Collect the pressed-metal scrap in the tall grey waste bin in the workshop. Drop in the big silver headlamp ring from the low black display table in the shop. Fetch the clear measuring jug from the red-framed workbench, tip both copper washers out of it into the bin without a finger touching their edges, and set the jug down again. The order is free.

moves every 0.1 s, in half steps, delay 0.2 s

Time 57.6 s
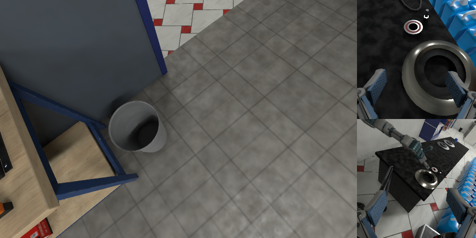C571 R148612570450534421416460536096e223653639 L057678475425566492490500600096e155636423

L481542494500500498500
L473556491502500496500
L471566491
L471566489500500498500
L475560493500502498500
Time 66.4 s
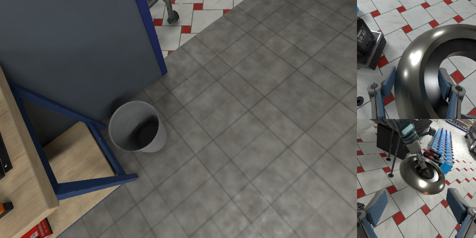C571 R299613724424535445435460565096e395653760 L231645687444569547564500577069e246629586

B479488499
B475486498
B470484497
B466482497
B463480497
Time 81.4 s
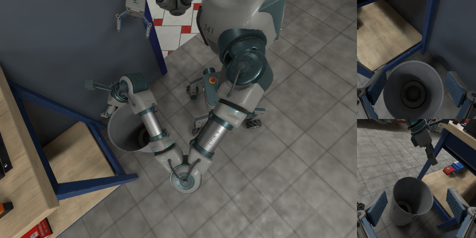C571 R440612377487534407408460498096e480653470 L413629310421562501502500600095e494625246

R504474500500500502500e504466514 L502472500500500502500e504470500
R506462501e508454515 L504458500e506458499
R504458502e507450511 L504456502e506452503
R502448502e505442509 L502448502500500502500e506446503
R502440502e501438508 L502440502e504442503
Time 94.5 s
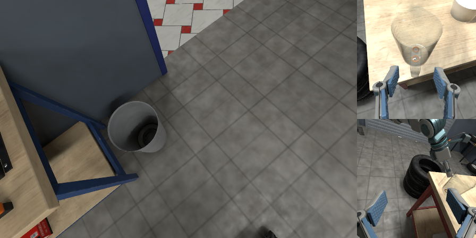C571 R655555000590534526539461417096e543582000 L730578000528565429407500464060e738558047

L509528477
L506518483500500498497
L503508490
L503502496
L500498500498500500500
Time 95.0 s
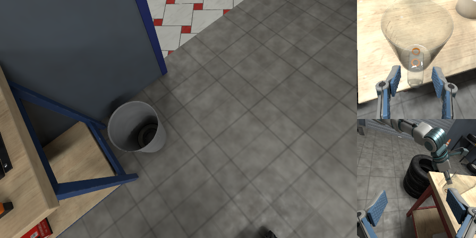C571 R655555000590534526539461417096e543582000 L733588000528565429407500464053e734561042

hold
hold
L500496502500500500460
L500496502500500500460
L500496502500500500460
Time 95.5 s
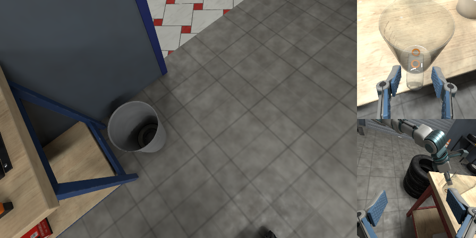C571 R655555000590534526539461417096e542582000 L733589000528564429407500464053e733561042

L498496502500500500460
hold
hold
hold
hold
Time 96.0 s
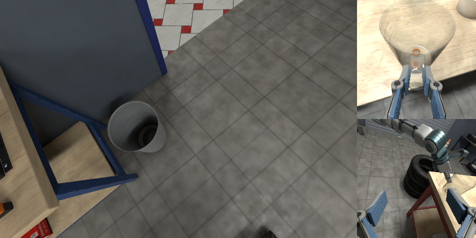C571 R655555000590534526539461417096e542582000 L733589000528565429407501464020e733561042

L500492502
L500486502
L500472502
L498456504
L497440510
L492428519
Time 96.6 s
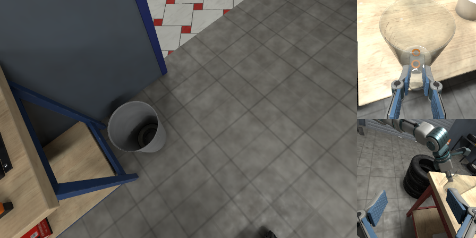C571 R655555000590534526539461417096e542582000 L733584000528565429407501464020e734559041

L492422531
L489424546
L490438564
L494460581498498500500
L499480593
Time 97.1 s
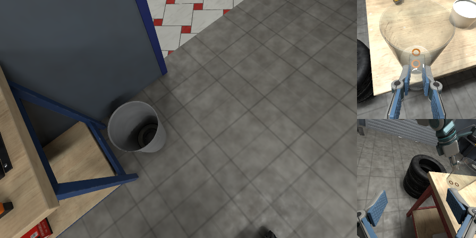C571 R655555000590534526539461417096e542582000 L731567000528565429407501464020e737553044

L500492601500498500500
L500500601
L501502595500498500500
L499500579500498500500
L499498555
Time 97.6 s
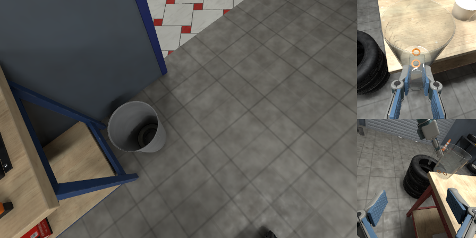C571 R655555000590534526539461417096e542582000 L730564000529564429407500462020e746552063

L500500530
L499498512500498500500
hold
hold
hold
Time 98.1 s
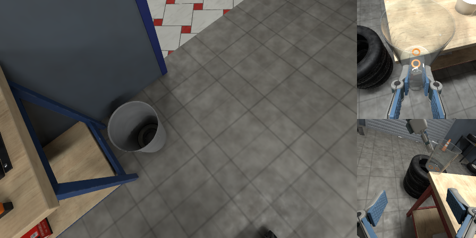C571 R655555000590534526539461417096e543582000 L730564000530565430408500461020e748551074

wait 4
B500500499
B498499496
B495497491
B493495487
L492494501 B491494482
B489493478
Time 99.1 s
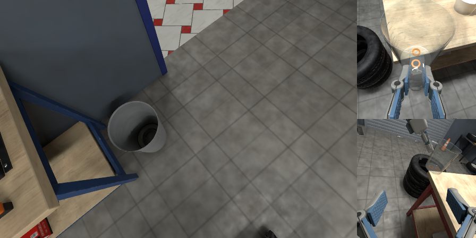C571 R653555000590535525538461416096e540582000 L729565000529565429408500462020e747551073

B486492473
B484490468
B481489464
B479488460
L496494502 B477487456
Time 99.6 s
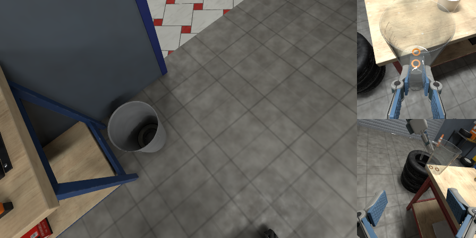C571 R633555000593534515529461413096e519582000 L709565000522565427404500472020e738551061

B475485452
B473484447
B471483444
B469483441
B467482437
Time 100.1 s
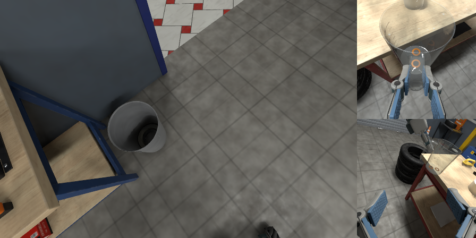C571 R604555000594534501515461409096e497582000 L680565000510565424401500487020e726551049

B466481434
B464480431
B463479429
B461478426
B460478423
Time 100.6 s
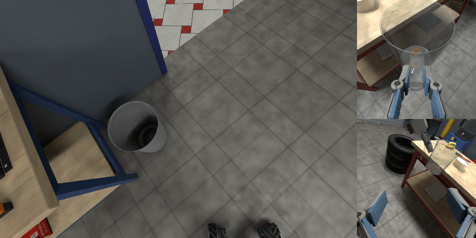C571 R562555000591534478493461408096e466582034 L634565000492565424401500511020e702551033

B459478421
B458477420
B456476417
B455476416
B455476415
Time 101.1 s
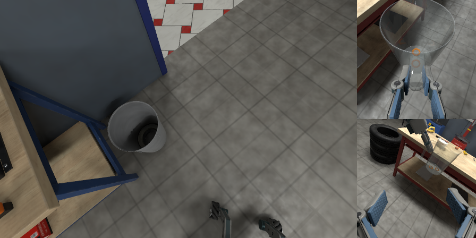C571 R513555011580534450464461415096e440582104 L573565000468565431409500542020e661551021

B454476413
B454476412
B454475412
B454475413
B453475412
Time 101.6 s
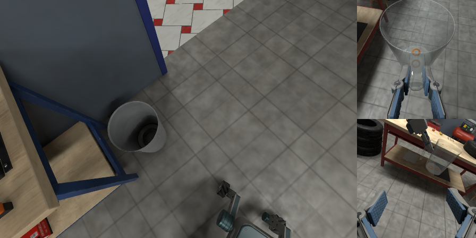C571 R479555061560534427439461431096e440582172 L520564000448565445428501569020e622551023

B454476412
B455476413
B455476414
B455476415
B456476417
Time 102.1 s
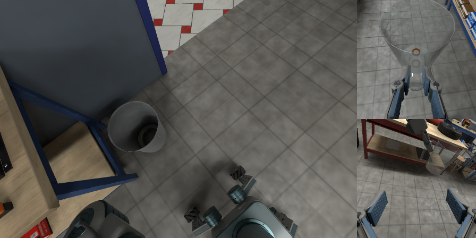C571 R462555114536534413421461452096e455582226 L484564041434565462451501587020e592551034

B456476417
B457477419
B458478421
B461479425
B462479427
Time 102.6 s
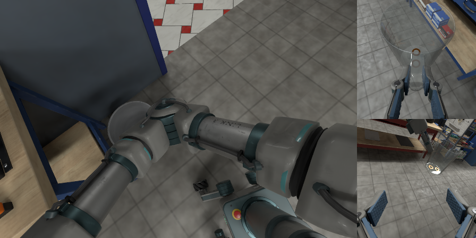C571 R463555173507534406410461479096e491582282 L461565097425565485481501598020e562551057

B463479429
B464480432
B466481435
B468482438
B470483442
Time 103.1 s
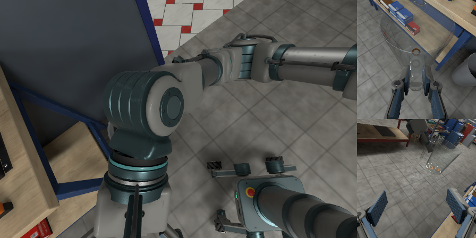C571 R481555226479534408408461506096e544582324 L456564154424565508510501599020e539551088

B472484446
B473485448
B475486452
B478487457
B480488461
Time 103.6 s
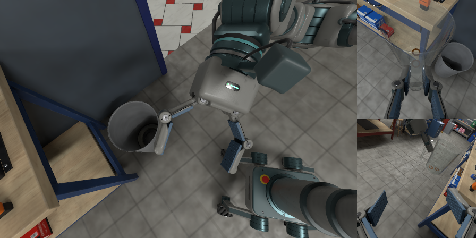C571 R503555259460534415412461526096e584582341 L463564194427565523531501595020e531551111

B482489465
B484491470
B487492474
B489493478
B491495483
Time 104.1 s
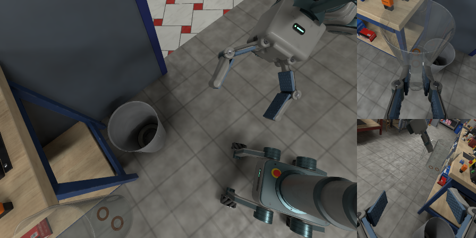C571 R519555276450534420416461536096e606582347 L471564216431565532543501590020e529551124

B493496487
B496497491
hold
B504498499
B512495500
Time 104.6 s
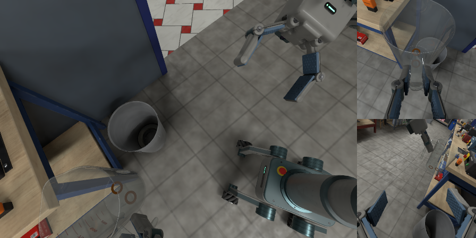C571 R528555284445534424418461542096e619582349 L476564227433564537548501588020e528551132

B521491499
B529487498
B536484498
B543480497
B550477496
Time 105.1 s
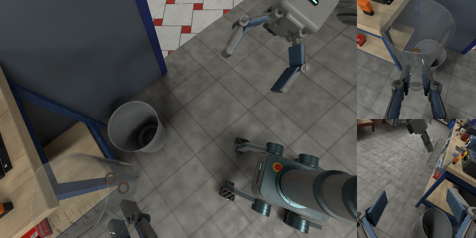C571 R521555289445535424418460542096e613582356 L470565233433564537549500587020e521551139

B556475496
B560474496
B562473496
B563472496
B563472495
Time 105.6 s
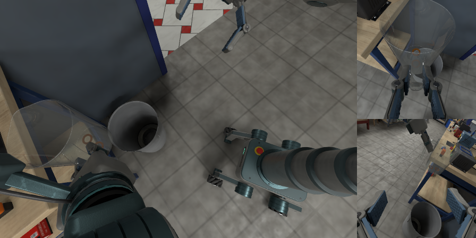C571 R501555313444534425419461543096e593582377 L449564257434564538550500587020e498551162

B562472495
B558474496
B555476496
B550478496
B544480497
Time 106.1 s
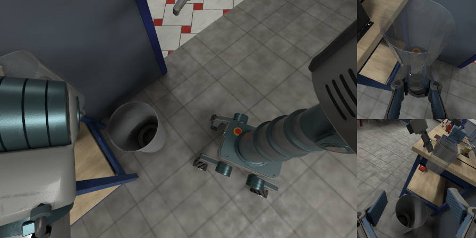C571 R476555341443534426419461544096e570582404 L423565287434565539551500586020e472551189

B537483498
B530487498
B521491498
B512495499
hold
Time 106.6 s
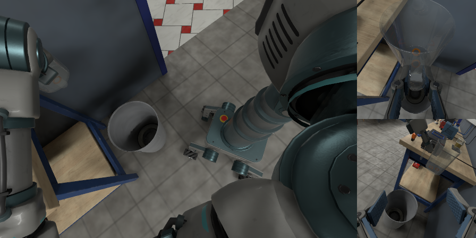C571 R459555362442534426420461545096e553582423 L406565308435565539552501585020e452551210

hold
hold
hold
hold
hold
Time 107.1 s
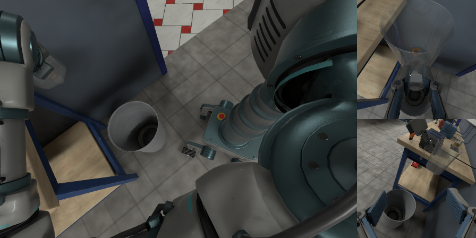C571 R458555362442534426420460545096e552582424 L405564308435564540552500585020e452551211

hold
hold
hold
L513510505502498500500
L524526513504496498500
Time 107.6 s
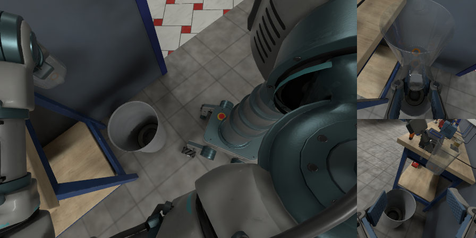C571 R458555363442534426420461545096e552582424 L405564308435565540552500585020e452551211

L541550523505492495500
L554570532507490495500
L561580535507488493500
L565586537509488491500
L565584537509488493500
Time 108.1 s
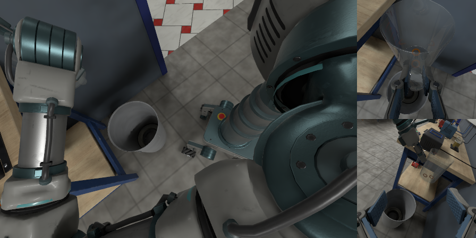C571 R458555363442534426420461545096e552582424 L415580315435566538545494589020e452560216

L565584537509488493500
L565584537509488491500
L565586537509488491500
L558580533511488491500
L550574528513488488500
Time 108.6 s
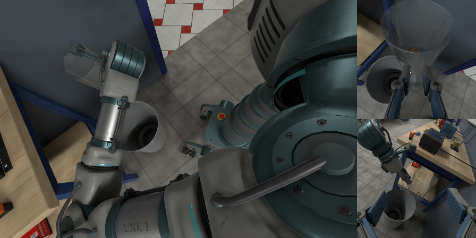C571 R458555363442534426420461545096e552582424 L430602324435567536535484592020e455574225

L533564520518490486500
L518554514526492483500
L505550507530494480500
L498550502532494478500
L496550500532492480500
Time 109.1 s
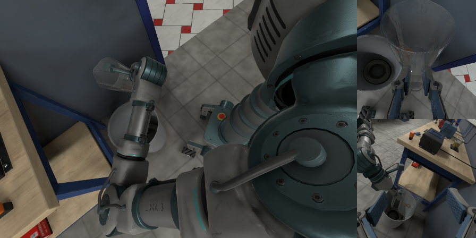C571 R458555363442534426420461545096e552582424 L439622331442569543521461590020e464589228

L496552498532492480500
L494558497532492480500
L491560495532492482500
L491562495534492482500
L491564493534492482500
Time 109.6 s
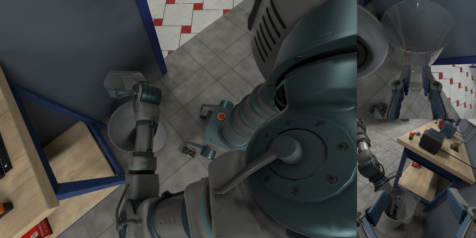C571 R458555363442534426420461545096e552582424 L438637332451565558506436577020e471593222

L491568489532492482500
L490566487534492484500
L488556485534492484500
L488544483534492484500
L488530483534492484500
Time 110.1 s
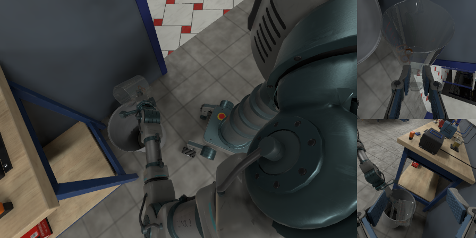C571 R458555363442534426420461545096e552582424 L436656330457552574489416553020e482601218

L489524479535492486500
L487522479535492486500
L487522479533492486500
L489516479535492486500
L489508479535490486500
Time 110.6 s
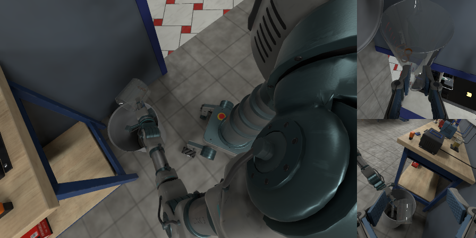C571 R458555363442534426420461545096e552582424 L432666325459531586472406520020e494608221

L491500477535492486500
L491492477535492488500
L489490475535492488500
L491492477535492488500
L493494475535492490500
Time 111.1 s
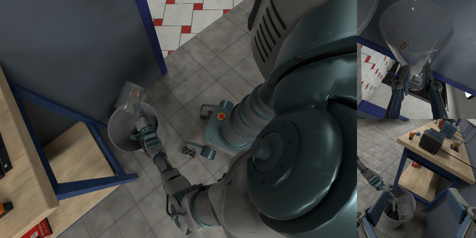C571 R458555363442534426420461545096e552582424 L429666320455510589460409490020e497611225

L493496475537492490500
L493498477535492490500
L495500478533492490500
L498500482525494493500
L499498488518496496500
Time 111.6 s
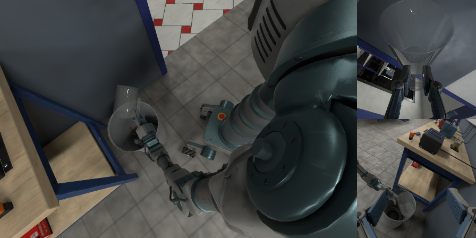C571 R458555363442534426420461545096e552582424 L427666313449486585453422459020e498613234

hold
hold
hold
hold
hold
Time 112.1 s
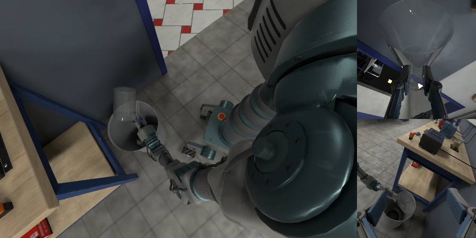C571 R458555363442534426420461545096e552582424 L427667311446479582452428450020e497614241

L500496500502500502500
L502494502498502502500
L505494507490502503500
L506494515479504507500
L509492525463508512500
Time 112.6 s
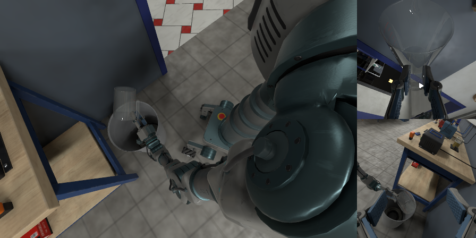C571 R458555363442534426420461545096e552582424 L427667312447482583452426453020e497614239

L512490533452510518500
L516486534444512521500
L518480534442514523500
L520476534443514525500
L520472532445512527500
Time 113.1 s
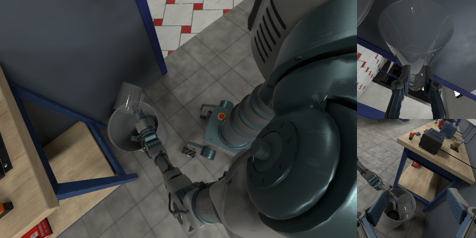C571 R458555363442534426420461545096e552582424 L430665321456515588463407497020e498611223

L520470532443512527500
L520460530443514527500
L517442524445514529500e429458492
L516424516445512531500e430456500
L517402510446512533500e427452509
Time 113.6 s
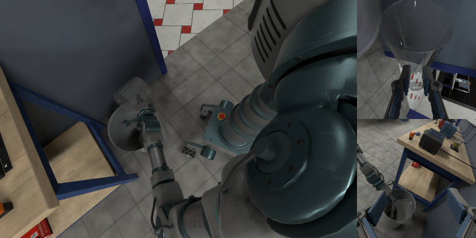C571 R458555363442534426420461545096e552582424 L434657328457547577485412545020e489605218

L513388505448514533500e426452519
L510382503448514533500e430454535
L502384498453514530500
L485380490461514527500
L465382476467514524500
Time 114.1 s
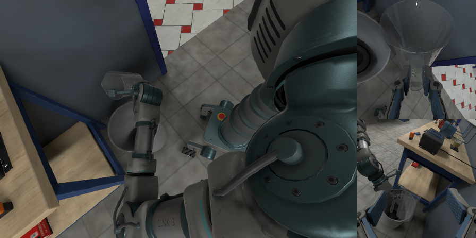C571 R458555363442534426420461545096e552582424 L438630330447566553514446583020e470592221

L446384466474516521500
L435386460482516518500
L430384456484516518500
L430382456484516520500
L432384458482516520500
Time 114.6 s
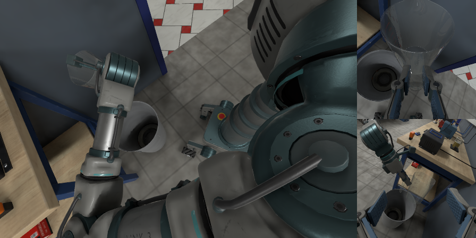C571 R458555363442534426420461545096e552582424 L424597320440568542536476590020e455570218

L434386458484514518500
L439390459484514518500
L450408466488512516500
L465436476491508511500
L478460485495504507500
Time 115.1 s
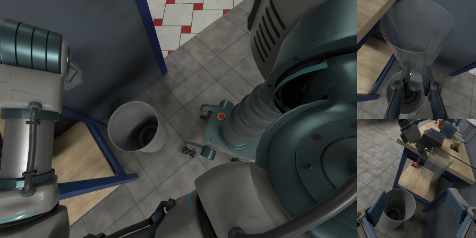C571 R458555363442534426420461545096e552582424 L407569310436565541551496586020e452551210

hold
L500492498
hold
L504496500500500502500
hold
hold
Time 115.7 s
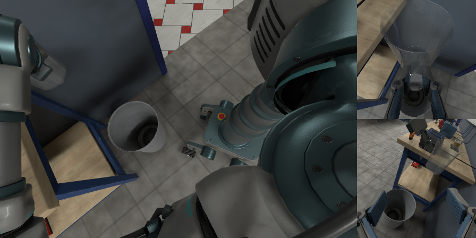C571 R458555363442534426420461545096e552582424 L404564308435564541552499585020e452549209

L502496500 B498501500
B493503500
B485506501
B476510502
B467514502
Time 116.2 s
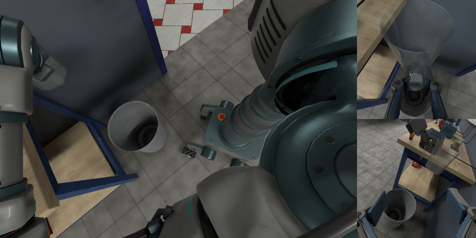C571 R459555362442534426420461545096e553582423 L405565307435564540552500585020e453549208

B459517502
B453520502
B447522503
B443524503
B439525503
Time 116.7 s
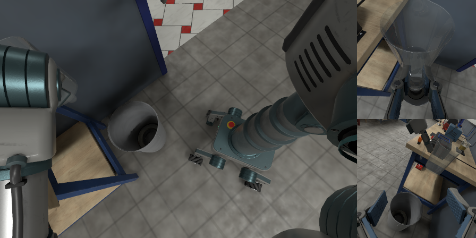C571 R473555347442534426420461545096e566582409 L419564292434564540552500586020e468549193

B436526504
B435526504
B436526503
B437526503
B440525504
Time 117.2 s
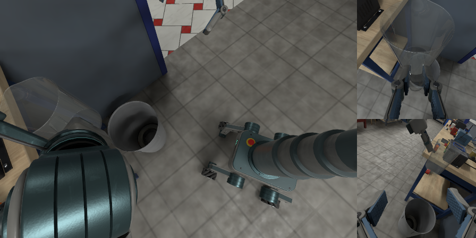C571 R497555320443534425419460543096e590582383 L444564264434564539551500586020e494549167

B444524504
B449522503
B456519502
B462515502
B470512502
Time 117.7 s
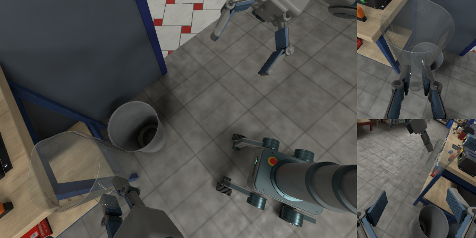C571 R520555294444534425419460542096e612582359 L468564238433564538550499587020e519549141

B478509501
B487505500
B496502501
B502501503
B505502507
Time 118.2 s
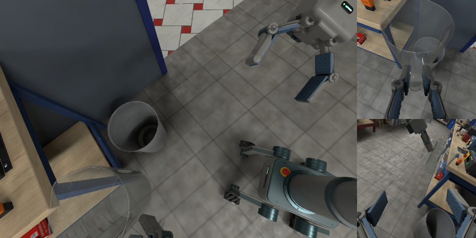C571 R532555283444534424418460542096e623582348 L480564226433564538549499587020e531549130

B506504512
B509506517
B511508521
B514509526
B516511531
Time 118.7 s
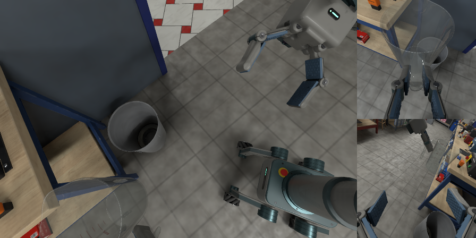C571 R526555279448534422417460539096e612582347 L477564220431564535545500589020e532549124

B518512535
B519513539
B521515544
B524517548
B526518551
